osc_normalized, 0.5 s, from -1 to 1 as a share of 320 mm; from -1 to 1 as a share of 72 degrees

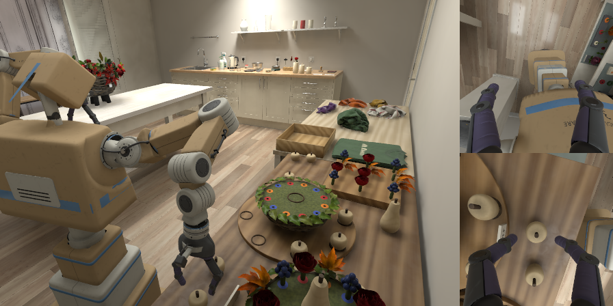R -184 -555 83, -17 2 -98, 8 100 0, 64, tips 0 -41 146, 0 40 146. L 251 130 314, 0 0 -100, 0 -100 0, 126, tips 0 75 146, 0 -74 147. Base. Camera -587 -781 648, 87 27 -42, 28 -96 -4

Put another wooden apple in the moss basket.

[-0.002, 0.003, -0.051, 0.000, 0.000, 0.000, -0.02, 0.000, 0.000, 0.000, 0.000, 0.000, 0.000, 0.000, 0.000, 0.000, 0.000, 0.000, 0.000, -1.00, 0.000, 0.000, 0.000, 0.000, 0.000, 0.000, 0.000, 0.000, 0.000]
